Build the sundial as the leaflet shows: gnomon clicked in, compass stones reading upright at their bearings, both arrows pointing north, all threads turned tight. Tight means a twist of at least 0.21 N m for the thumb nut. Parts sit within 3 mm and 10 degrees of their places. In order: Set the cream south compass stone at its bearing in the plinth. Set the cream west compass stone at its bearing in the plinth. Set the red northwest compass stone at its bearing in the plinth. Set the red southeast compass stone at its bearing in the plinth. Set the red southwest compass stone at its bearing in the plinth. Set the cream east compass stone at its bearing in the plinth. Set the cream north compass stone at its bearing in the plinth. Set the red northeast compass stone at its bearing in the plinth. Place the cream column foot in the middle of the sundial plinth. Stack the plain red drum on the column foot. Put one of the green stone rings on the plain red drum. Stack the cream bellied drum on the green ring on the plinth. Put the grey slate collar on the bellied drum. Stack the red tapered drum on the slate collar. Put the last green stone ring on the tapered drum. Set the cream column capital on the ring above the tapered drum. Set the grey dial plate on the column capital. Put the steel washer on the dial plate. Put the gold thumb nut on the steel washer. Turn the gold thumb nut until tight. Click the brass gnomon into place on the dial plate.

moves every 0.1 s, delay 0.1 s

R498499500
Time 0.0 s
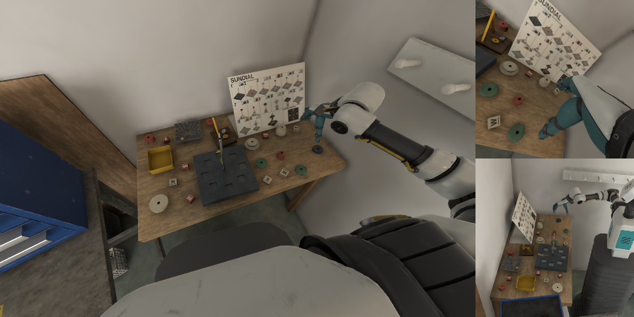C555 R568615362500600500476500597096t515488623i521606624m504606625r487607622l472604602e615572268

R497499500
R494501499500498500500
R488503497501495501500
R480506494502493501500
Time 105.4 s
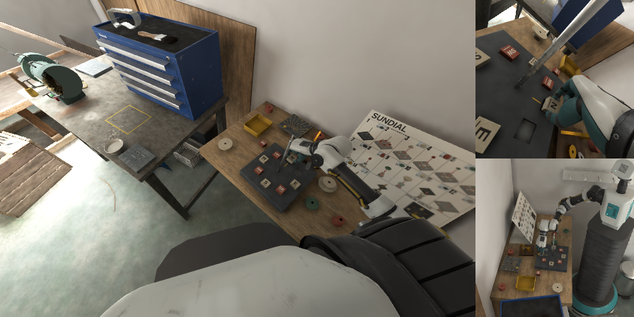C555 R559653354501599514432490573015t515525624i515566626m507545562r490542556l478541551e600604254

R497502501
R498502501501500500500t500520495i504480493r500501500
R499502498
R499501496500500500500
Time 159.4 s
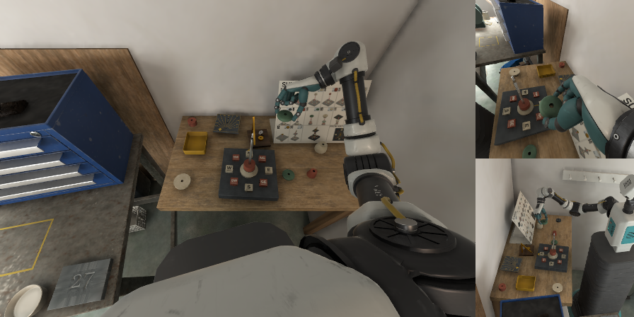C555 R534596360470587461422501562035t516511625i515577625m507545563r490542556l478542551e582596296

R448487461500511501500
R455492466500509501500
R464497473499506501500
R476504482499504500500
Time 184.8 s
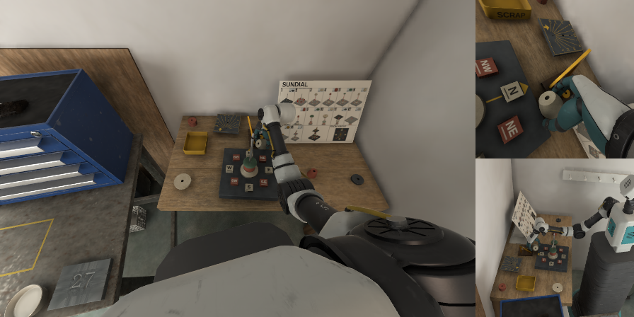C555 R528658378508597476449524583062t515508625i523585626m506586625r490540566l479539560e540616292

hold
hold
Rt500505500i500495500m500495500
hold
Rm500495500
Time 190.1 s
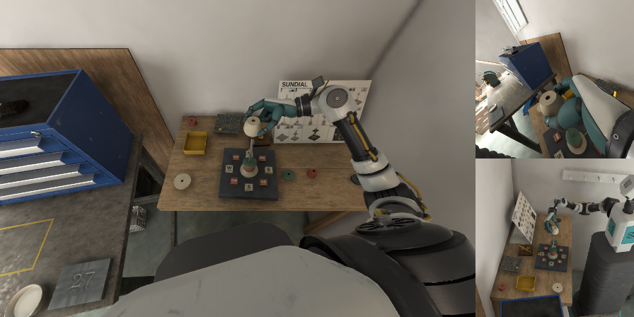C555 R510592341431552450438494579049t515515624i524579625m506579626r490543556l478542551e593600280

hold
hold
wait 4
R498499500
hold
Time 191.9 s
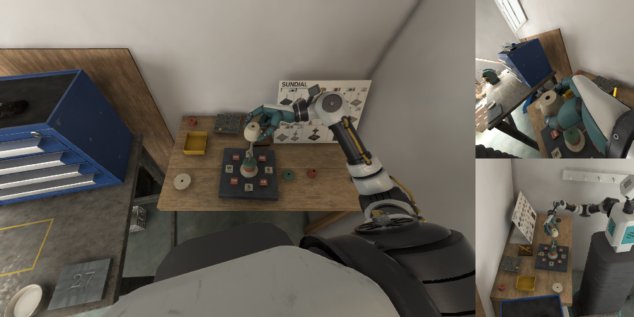C555 R510600341432552448437494577049t515515624i524579625m506579626r490543556l478542551e590604279

R499536500
R499546499
R499552499
R499551499
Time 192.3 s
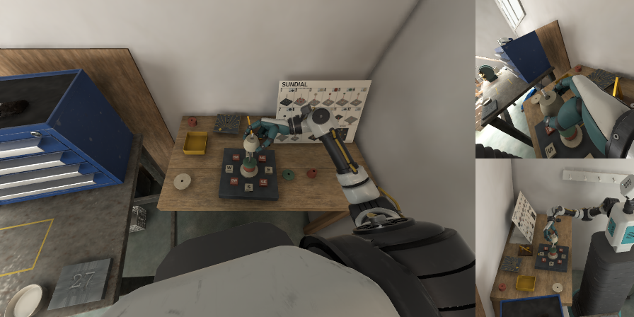C555 R510618342432552448437494577049t515515624i524579625m506579625r490543556l478542551e584612274

R499544500t503521496
R499535500
R499524499
R499516499
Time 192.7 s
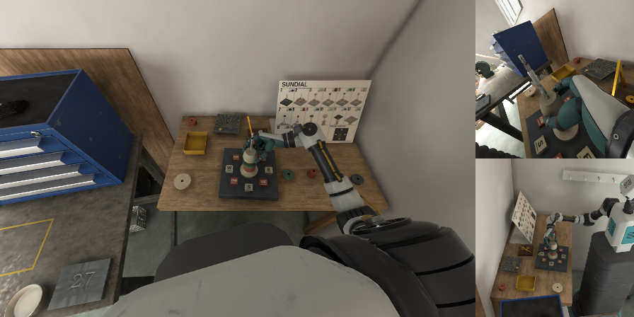C555 R510632342432552448437494577049t516515624i524579625m506579625r490543556l478542551e579617271

R499507499
hold
hold
R499499499t502516497i499493499m500492498
Rt500505500i500498500m500497500
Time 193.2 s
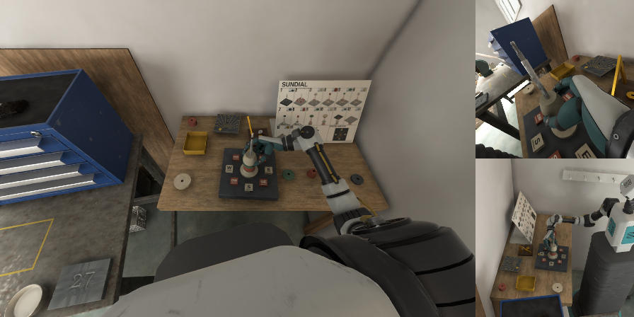C555 R510636342432552449437494577049t516515624i524579625m506579625r490543556l478542551e577618270

R499499500t500499500i500501500m500501500
R500498501t500497500i500503500m500503500
R506496504t500496500i500505500m500505500
R513493509t500491500i500510500m500510500r500498504l500499504
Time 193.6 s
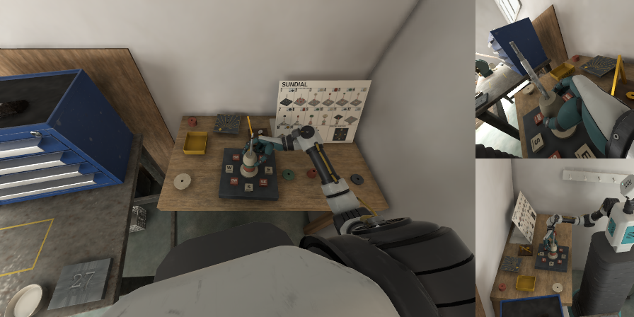C555 R511636342432552449437494577054t516512624i524581625m506581625r490543556l478542551e577618271

R520491516i500507500m500507500r500499504l500499503
R523489519t500496500r500498507l501498505
R520491516r500499504l500500503
R514493511r500500503l500500503
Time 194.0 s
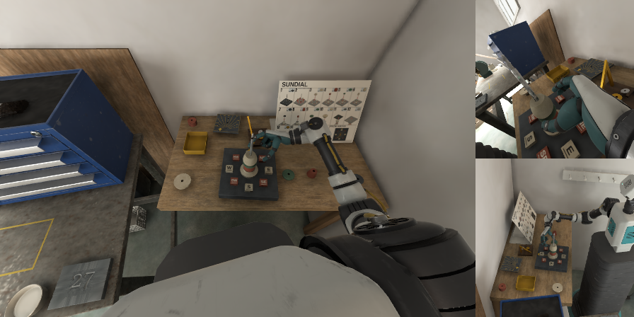C555 R519633348432552449437494578070t515504625i524589625m506589626r490541562l478540555e581614275

R506496505r500500502l500500503
Rr500500502l500500502
R499498499r500500502
R499498499r500500502l501500501
Rr500499501
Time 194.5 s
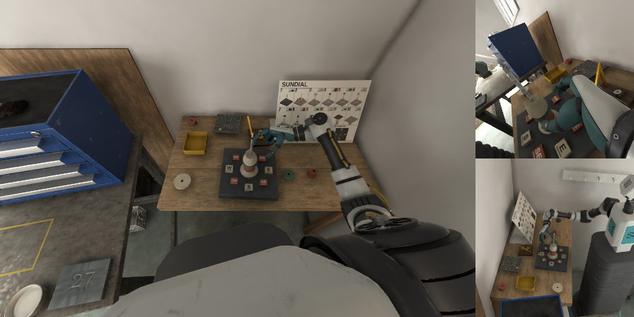C555 R522632351432552449437494577069t515505625i524589625m506589626r490541566l479540559e582611278

Rm500499500
Rt500496500i498505500m499487496
Rt500490500i495511500m498465480
Rt500486499i494513499m499460462l500499500
Rt500488498i494511498m501472459
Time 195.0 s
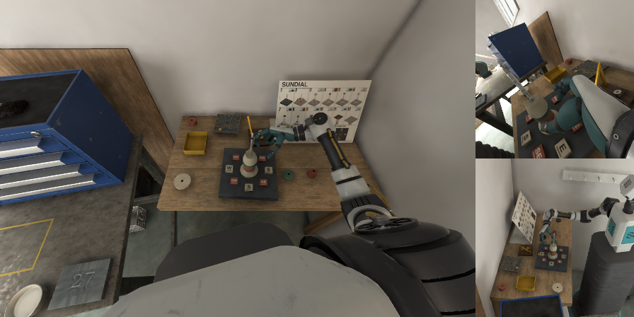C555 R522632351432552449437494578067t515495625i520600625m505554605r490540566l479540559e582611278

Ri496506498
Rm501497490
Ri499500500m501499494
Rt500499500
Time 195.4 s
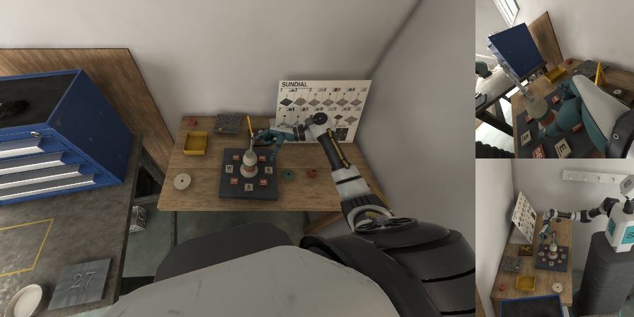C555 R522632351432552449437494578070t515488623i516603625m506544579r490540566l479539559e582611278

hold
hold
hold
R507500503t500517502i500489502
R518502508500501500500
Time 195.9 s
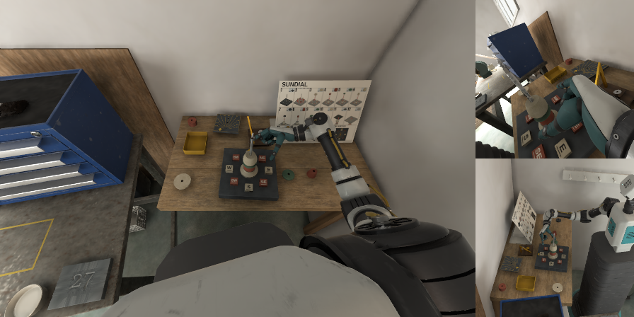C555 R522632351432552449437494577072t515488623i515606624m507543575r490540566l479539559e582611278

R532503514501507499500t500514501i500487501
R543505518502514498500t500502500i500495500
R552507519502523496500t500504500i500494500m500500499
R554507519502530495500i500497500
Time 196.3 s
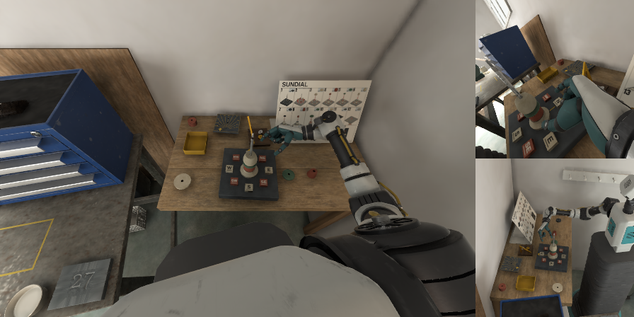C555 R533633356428554455444494583048t515504625i515591626m507543575r490540566l479539559e588607278

R552506517502535494500t500503500i500496500
R546505515501535494500t500502500i500497500
R537504511501531494500t500510500i500489500m500500498r500501498l500500498
R529504508500527495500t500502500i500498500m499500500r500501500l500500501
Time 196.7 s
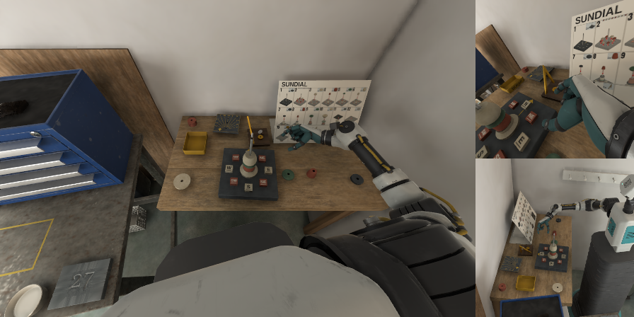C555 R556637366421561495490495599042t515508625i515586626m507543574r490540566l479539559e606592265

R525504505500524496500t500509499i500491499m500500498r500501498l500500499
R521502503500521497500t500495499i500505499m500500501r500500501l500500501
R518501502500518497500
R515501501499517498500t500493500m500500502
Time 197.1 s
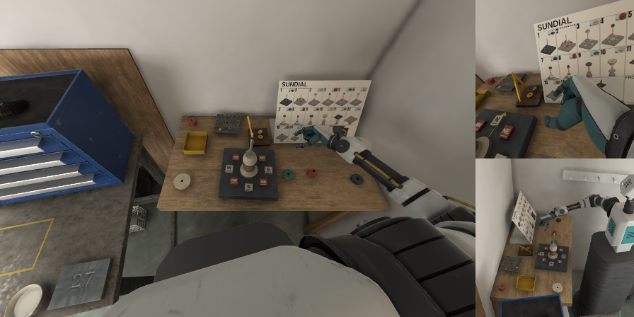C555 R567639369427565519521495598035t515512624i515582625m506543573r490541565l478539559e610589258

R515502500499516498500
R516502499499517498500
R517502498499518497500
R517502497498519497500
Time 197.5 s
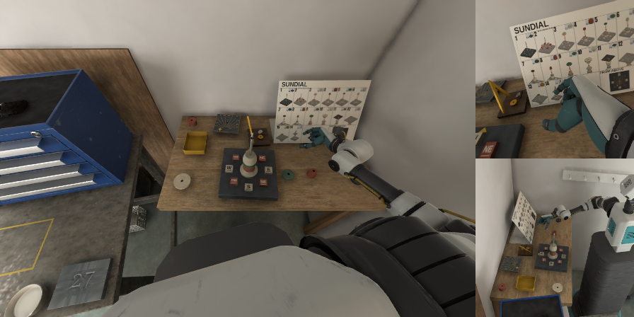C555 R574640370435568534542496590042t515507624i515586625m506543574r490540566l478539559e608594252

R518502497498519497500
R523503495498524497500
R529504492497530497500
R533505488496534497500
